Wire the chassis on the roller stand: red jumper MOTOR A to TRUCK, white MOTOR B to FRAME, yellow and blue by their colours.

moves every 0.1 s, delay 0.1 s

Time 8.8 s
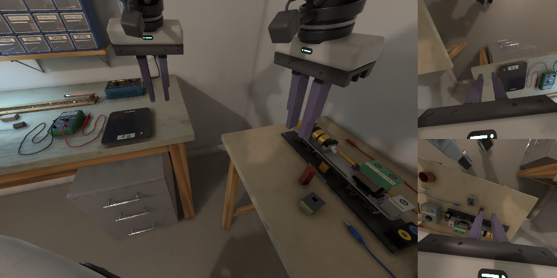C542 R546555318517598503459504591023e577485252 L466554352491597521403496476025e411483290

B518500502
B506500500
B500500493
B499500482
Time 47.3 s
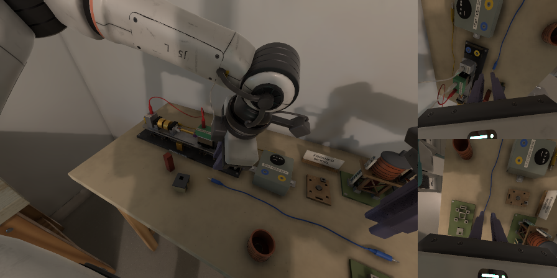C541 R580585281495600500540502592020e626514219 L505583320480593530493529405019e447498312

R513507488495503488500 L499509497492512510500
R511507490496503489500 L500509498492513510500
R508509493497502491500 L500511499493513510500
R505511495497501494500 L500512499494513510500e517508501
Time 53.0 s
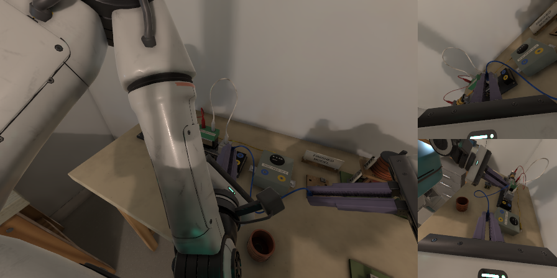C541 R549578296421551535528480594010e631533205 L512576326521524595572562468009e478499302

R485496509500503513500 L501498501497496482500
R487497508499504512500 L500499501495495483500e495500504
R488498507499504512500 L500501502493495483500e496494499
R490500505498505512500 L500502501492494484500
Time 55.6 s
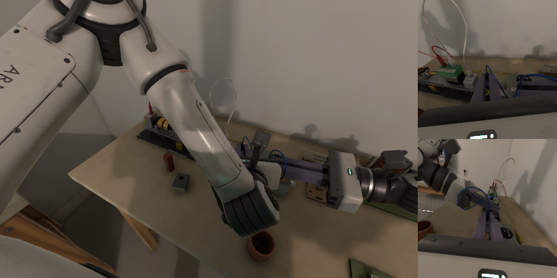C541 R537583320413521545546500589010e628548225 L523587337515544589599500484009e469506311

R500506500e499500503 L500507499
R500505500
hold
L499502500
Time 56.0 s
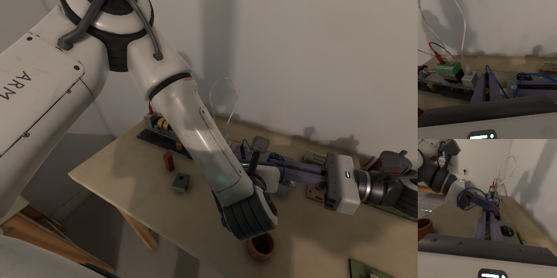C541 R537585320413520545546500589010e628548226 L523589337515543589599500484009e470508311

hold
R500504500 L499503500
R500508500 L499506500
R500512500 L499510500
R500514500 L499513500
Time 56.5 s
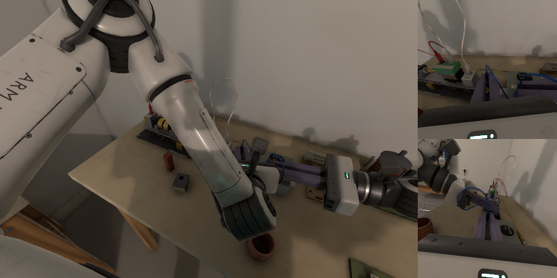C541 R537586320413520545546500589010e628549226 L523590338515543589599499484009e471508311

R500516500 L499515500498500501500
R500518500 L500517500
R500519500 L500515500
L499515500
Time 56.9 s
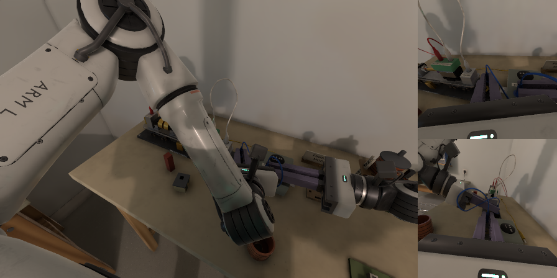C541 R537588320413518545546499589010e627551226 L524592338515540590599500484010e473511312

hold
hold
R500511500 L499509500
R500505500 L499504500
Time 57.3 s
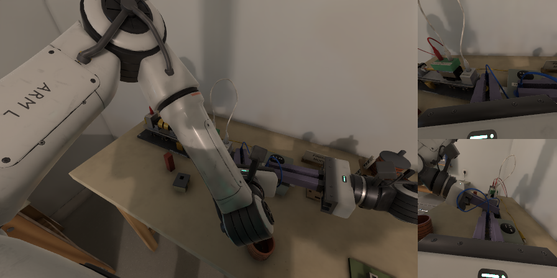C541 R537587320413518545546499589010e627552226 L524592338515540590599500484009e473511312

R500501500 L499500500e494491499
R500498500 L499497500
R500497500
hold
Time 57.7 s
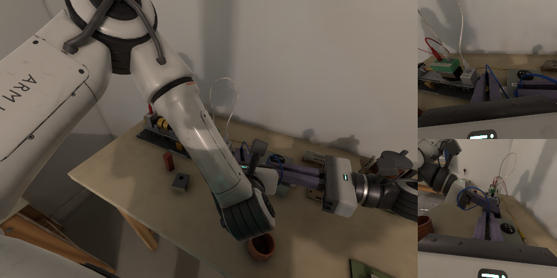C542 R537587319413521545546500589010e627549225 L523591337515545588599500483009e471509311

hold
R500499499 L500499499500500500500
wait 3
R500500499500500500510 L500499499500500500510
hold
hold
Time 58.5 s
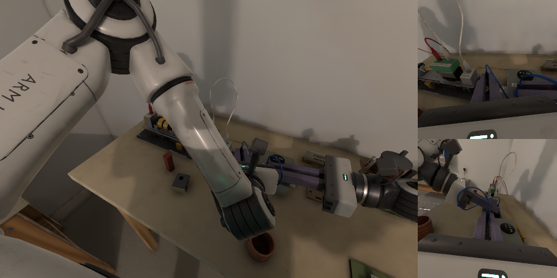C542 R537587319413521545546500589010e627549225 L523592337515545588599500483009e471509311

hold
hold
R500501500
R503499499499500500500 L499501500502501502500
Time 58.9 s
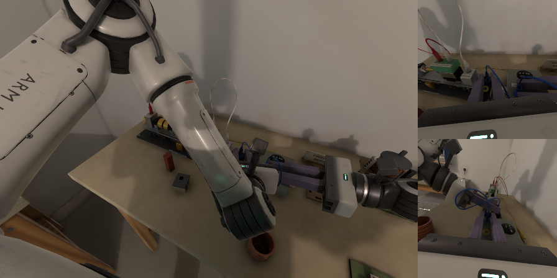C542 R537587319413521545546500589020e628549225 L523591337515545588599500483019e471508311

R509494495497500498500 L498498498505505506500
R513492493495500496500 L498495494507509509500
R513492494494500495500 L496492489508510511500
R512495497494500495500 L495492486508509513503
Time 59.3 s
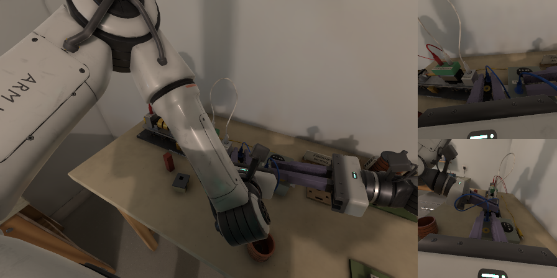C542 R540585318414525544546502589020e629545223 L523590336518541590597509476019e473507310

R510496501495500494500 L495493485507509514500
R509497504495499494500 L495494486506509515500e510488487
R507498507495499494500 L495495487505508515500e509487486
R507499509494499493500 L495494488504508515500
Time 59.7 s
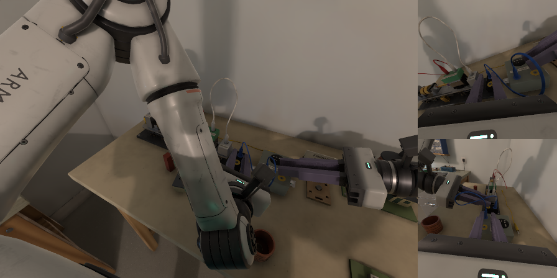C542 R545583318417537541546506589020e629535224 L520586329524535591587534464022e478501303

R506499511494500492500 L494493490503507516500
R505499513495500492500 L493491493503506516500
R505500514495499492500 L492487496502506517500
R505500515494499491500 L491483500501506517500
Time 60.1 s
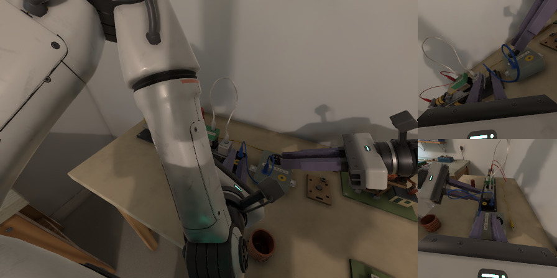C542 R548582323421550536546508588020e625527232 L517582325525536590571556457022e476493298

R504499515494499491500e486477521 L489479504500505517500
R505499514495499490500 L487475507499504517500
R505499514495499490500 L484472509498504517500e454467484
R504499514495499490500 L482470511497504517500e448470482
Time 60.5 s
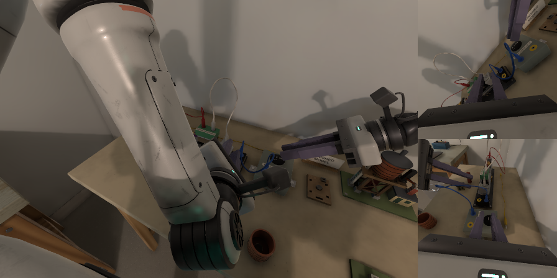C542 R550582329429564530546509588020e619518241 L512572327521543588551572452022e460480293

R504499514495499489500 L481470512496504517500e443481490
R504500513495499489500 L481470514495504517500e441495502
R503500512494499489500 L480471516494503517500e443507509
R503501512495499489500 L479474516494503517500e450514511
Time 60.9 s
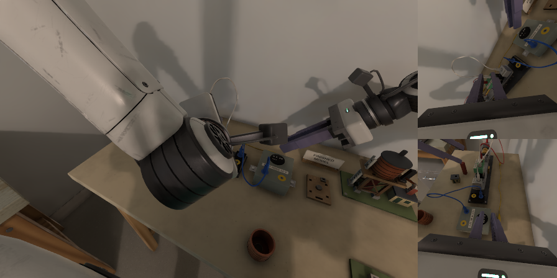C541 R552582335438575524546509588020e612513248 L505561332516552584531578446022e441475291

R502501512495499489500 L478476516493504517500e459512506
R501501511495499488500 L479478516492504516500
R501502510495499488500e477496517 L480480517492503516500
R501503509496499488500e479501517 L481484518491504516500
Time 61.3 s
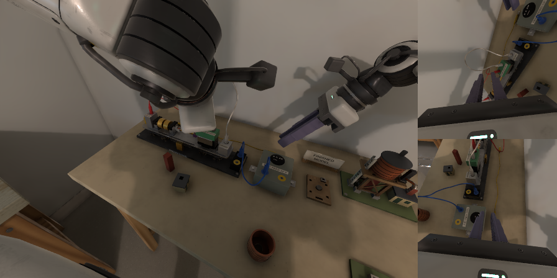C542 R553582340452586516546509588020e601508257 L496550339506564576509576435022e422480293

R500505509496499489500 L484487520490504515500
R499504508495499489500 L485489522490504514500
R499505507495499488500e474503517 L487492522490504514500
R499506506496499488500e476506516 L489495522490504514500
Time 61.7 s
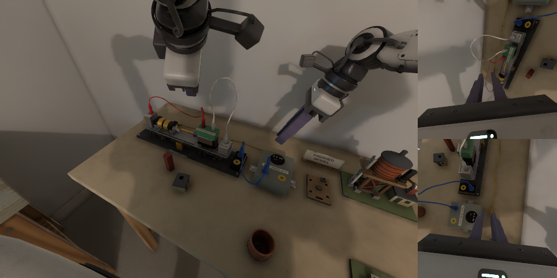C542 R553583344467594509546508589020e591508265 L488543348494575565489565425022e418482294

R499506506496499488500 L491497522489505513500
R499506505496499488500 L491498521488505513500
R498507504496500488500 L492499520488505512500
R499508503496500488500e474512513 L494501519488505512500
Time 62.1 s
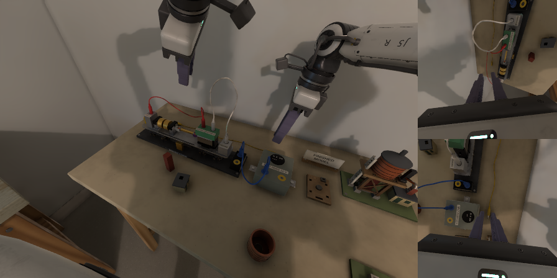C542 R552586346487599501546505589020e576512273 L483542358481584550470543415022e427484300

R499508503496499489500e475515512 L495502519487505511500
R499509502496499489500e474517511 L496502517487506511500
R499509501496499488500e474518508 L497502515487506510500
R499509500497500488500e475518508 L498501512487506509500
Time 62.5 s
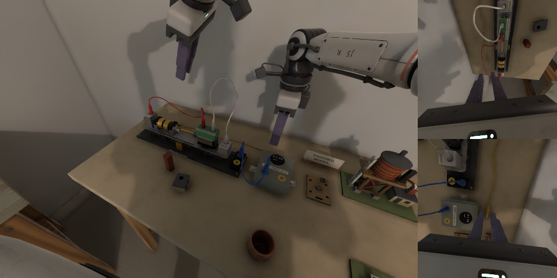C542 R552590347505600495545503589020e564519278 L481543366470589534457519412022e439488305

R499510500497500490500e477518505 L499501509488506508500
R499509499497499492500e479516504 L500501506491505506500
Re489508501 L500500503496502503500
hold
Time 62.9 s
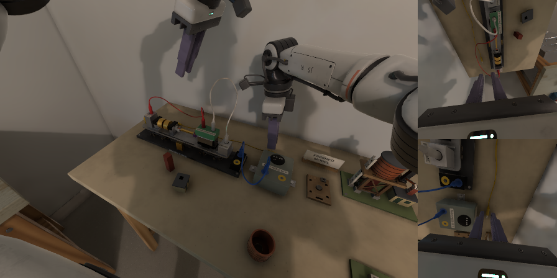C542 R551594347517598491545501589020e557525280 L481543369463590522450501414022e448492308

hold
hold
hold
R501511500500499500500
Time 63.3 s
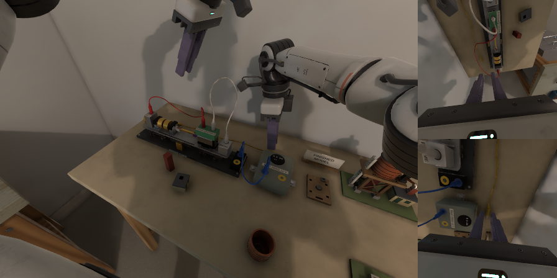C542 R551593347518598490545500589020e556525280 L481543370462590522450500414022e448492308

R502520500500498500500
R501519500500498500500
R500513501
R500510500
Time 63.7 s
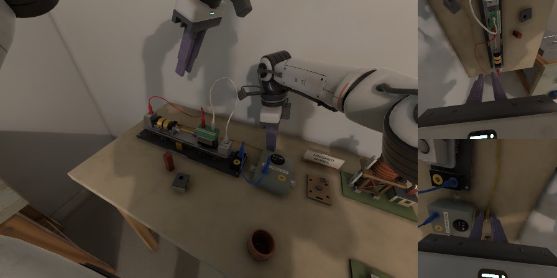C542 R552601347519598491543500590020e558528281 L481543370462590522450500414022e448492308

R500507500
hold
hold
R500503500500500500480
hold
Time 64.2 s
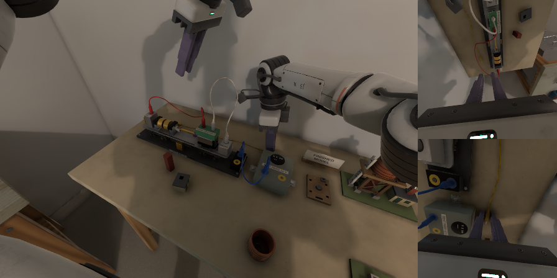C541 R552602347519598491543500590020e558528281 L481543370463590522450500414022e448492308

hold
hold
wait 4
R503498500 L502501501500501500503
R507492500 L504502501501502500500
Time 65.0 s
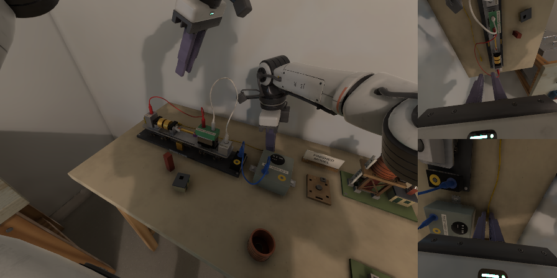C541 R552602347519598491543500590010e558528281 L481543370463590522450500414022e448492308

R515483499 L509503501501503500500
R522476498 L514504501501502499500
R530473498 L522508501501502499500
R537474497 L528511501501503499500
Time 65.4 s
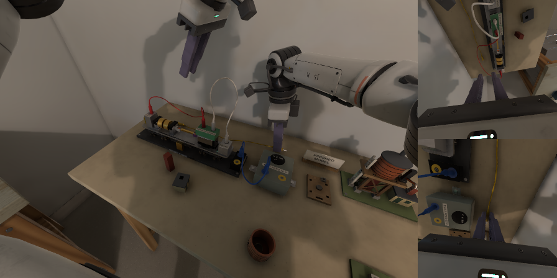C541 R558595347519598492543500590010e563524280 L485544370464590524447502415025e450493308

R542480494 L534515500502503499500
R545487491 L538517498
R546493487 L541521496501502500500
R546496485 L541525494501502499500
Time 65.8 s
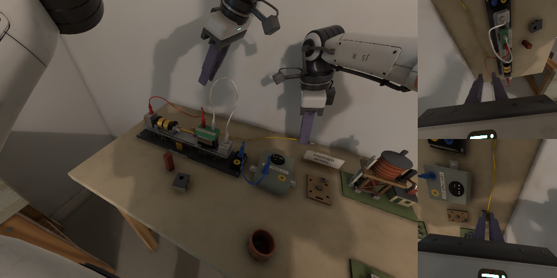C542 R576587344519598491543500590010e575518276 L499550370466590527444504417025e461497308

R544499483 L539529492501502499500
R541500482 L535532491
R536501482 L529537492
R532501484 L521540494
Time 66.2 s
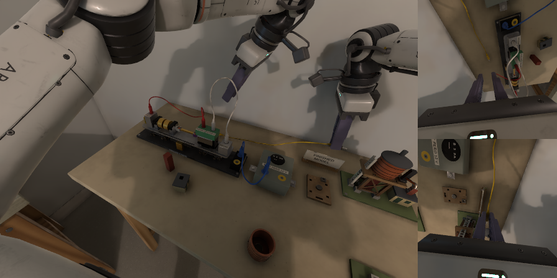C542 R595586337519598491543500590010e590514268 L516563366467590529442505419025e475505308

R524501487 L513541497
R517501491 L507539499
R510500495 L503535500e503511503
R505500498 L501529500
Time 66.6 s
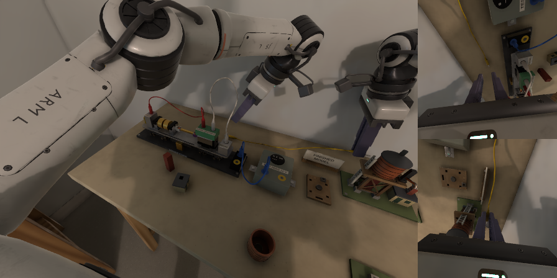C542 R606586331518598491543500590010e598513262 L523581364467590529442505419025e480514309

R502500499 L500522500
L499516501
L499510500
L500506500
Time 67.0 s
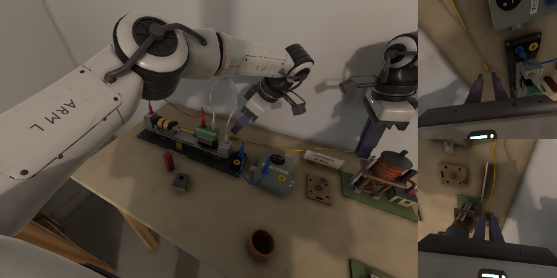C542 R608586330519598491543500590010e599513261 L523591364467590529442505419025e480518310

hold
hold
hold
hold
L500510502500504500500
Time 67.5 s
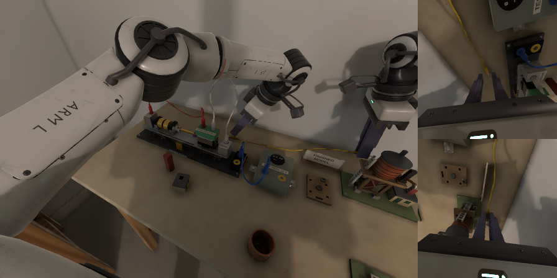C542 R608586330519598491543500590010e599513261 L523593364467590529442505419025e480518310

L500519505500507500500
L499520504
L500514502
L500509500
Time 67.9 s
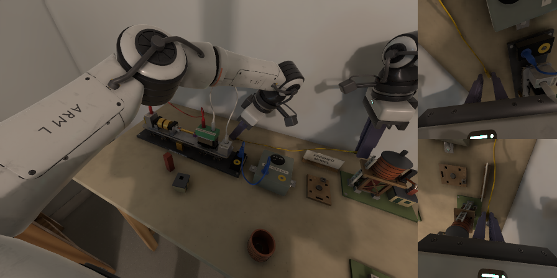C542 R608586330519598491543500590010e599513261 L523600366469590531437505422025e479521311

L500507500
hold
hold
L500501500500501500474
hold
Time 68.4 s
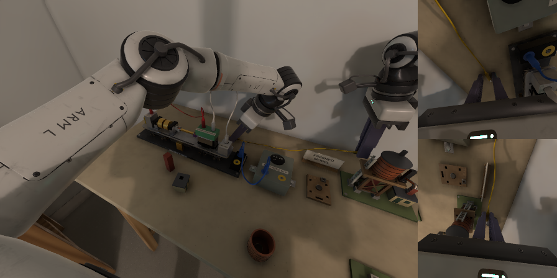C541 R608586330519598491543500590010e599513262 L523602366469590531437505422025e479522312

L500501500500500500500
hold
hold
hold
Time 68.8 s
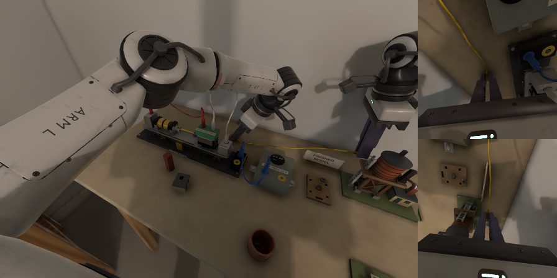C541 R608586330519598491543500590010e599513262 L523602366469590531437505423010e479522312

hold
hold
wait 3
R500499501 L501498500
R500494501 L503487498502498497500
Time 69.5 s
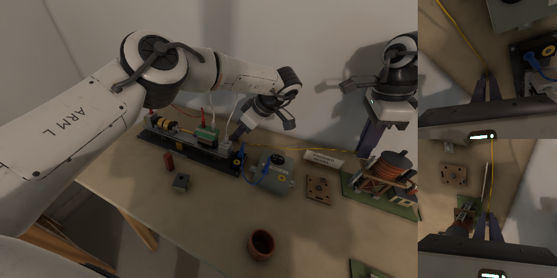C541 R608586330519598491543500590010e599513262 L523602366469590531437505423009e479522312

R500488502 L506474495505495493500
R499482502 L507464493507492490500
R498479502 L508461493507491488500
R498479502501501501500 L508464493507491487500
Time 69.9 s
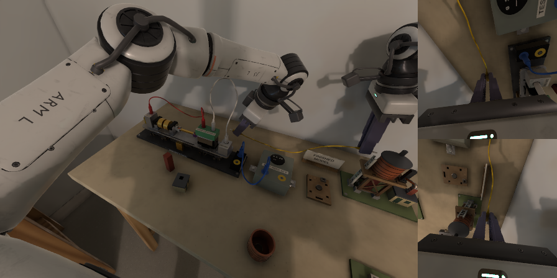C542 R608581331519598491543500590010e598511262 L525592364475590536443516419009e475514311

R498480501502502503500 L507469493507491487500
R498482501504503506500 L505475493507490487500
R497485501505504509500 L504480493507490487500
R497488501506505511500 L503484493507491487500
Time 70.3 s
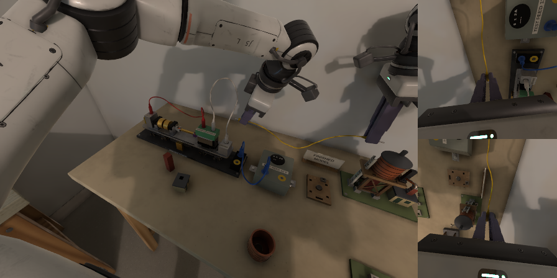C542 R606572332512599495546499589010e599508259 L528577361489589544463537415009e464500309

R497490501507505511500 L502486492506491487500e484482494
R496492500507505512500 L501488491505490487500
R496495500507505512500 L501491491505490486500
R496497500507506512500 L501493492505490486500
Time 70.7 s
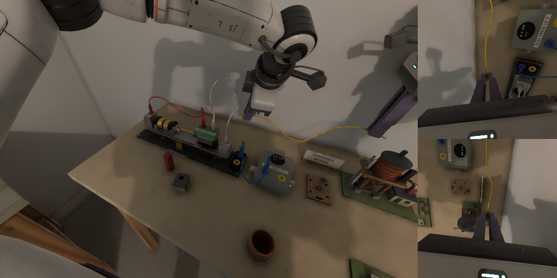C541 R605568332497600504552499585010e604508255 L529571357498586551482550415009e459495307

R494498499507506513500 L500493492505490486500
R493499498507505514500 L500493491505490486500
R492500499507505514500 L501494490504490486500
R491500499507506513500 L501493490503489486500
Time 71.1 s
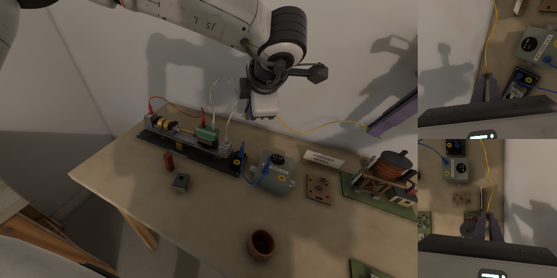C542 R602567332476595517560501580010e614512245 L529568353509580559509558419009e452489305

R489501498507506513500 L500492490503489485500
R487501497507505514500 L500491489504490485500
R485501497507505514500e515510477 L500491489503489486500e496490490
R482501497507505514500 L500492489503489486500
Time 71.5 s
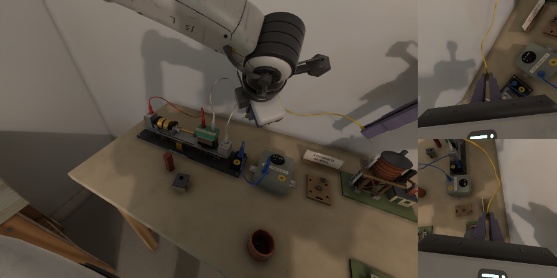C542 R598567331461588528566505575010e620516237 L529565349516575564532558425009e449486303

R480501496507505513500 L498493489503489486500
R478501495507505513500 L496494489502489486500
R475500494507505513500 L494496488502488486500
R473500494508505513500 L491500487502488486500
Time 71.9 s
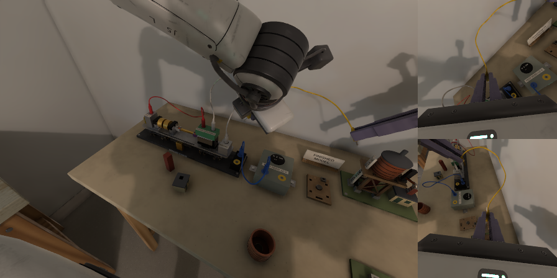C542 R589568329448575541570510571010e626521227 L529561344520568570556551434009e447482299

R472501493508504512500 L488504486502488486500
R469502493508503511500 L484508486502488486500
R468504493509503510500 L480512486502488487500e502498498
R468505493510503509500 L478516486502488487500e506500500
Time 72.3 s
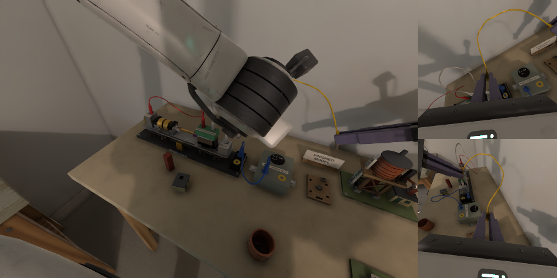C542 R574568326438557554573515567010e630529214 L522564337521560577578537450009e447481297

R468505493510502508500 L477518486502488487500
R471507494511501507500 L477521487502487487500
R474509495512500506500 L479522489502487487500
R480511495513499505500 L484520491503488487500
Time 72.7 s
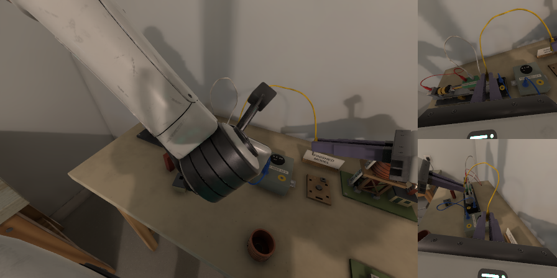C542 R562571323435542563573513567010e631534210 L513571332518554582590523464009e451483299

R487513497513498504500 L490519494504488487500
R494513499513498503500 L495517496504488487500e534519506
R499512500511498502500 L500515498503490489500e530518504
R500508499507498501500 L501509499502494493500
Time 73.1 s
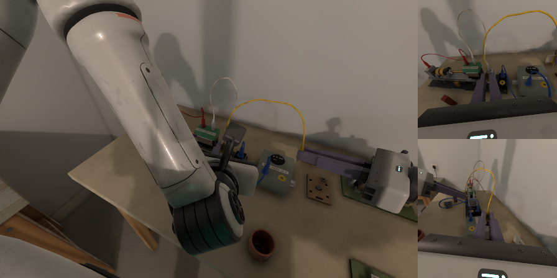C542 R556577322431523569571503570010e630549207 L508580329512546588599504484009e466493303

L500503500
hold
hold
hold
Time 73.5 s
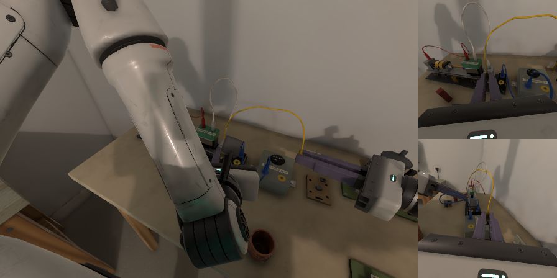C542 R556578322430520568570500571010e630551207 L508582329511544589599500488009e468494304

R494502496500498499500 L507501499500506500500
R487504491500496499500 L515502498500512500500
R484505488500496500500 L519504500500514500500e491504506
R483506487500496500500 L520506503500514500500e487510512
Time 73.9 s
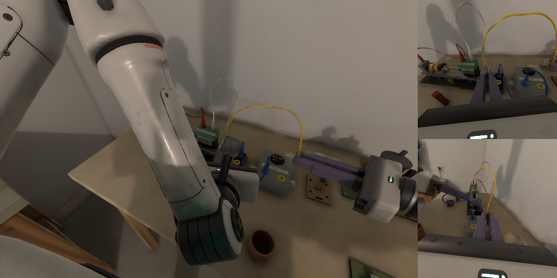C542 R553579320428521566568500573010e630551207 L512582328519544588598500479009e467494304

R485507488500496500500 L517506505500512500500e488509511
R488507490499497500500 L513505506500510500500e491504505
R494506494499498500500 L508505504
R498506498500499500500 L502506502
